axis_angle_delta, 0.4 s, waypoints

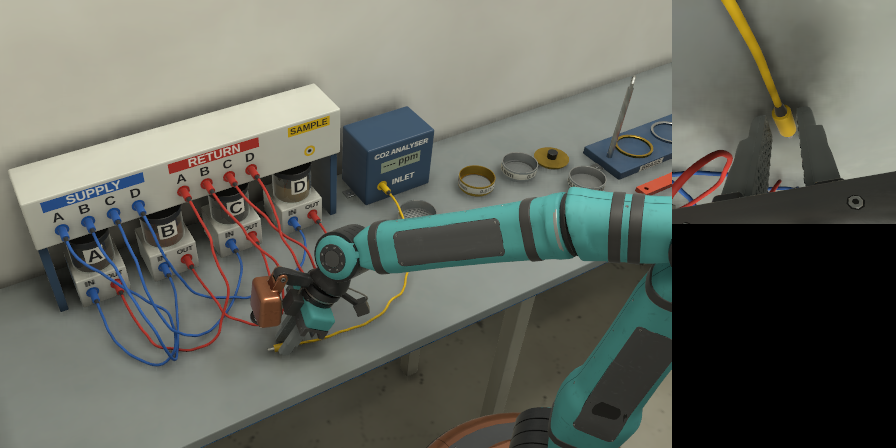R 346 407 19, 5 50 -86, -99 10 0, 21. Camera -466 633 1056, 69 -27 -67, -36 -93 1

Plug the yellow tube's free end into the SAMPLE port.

position: 0.0 0.1 -0.4; rotation: -0.85 0.35 -0.40 0.2; gripper: 0.0
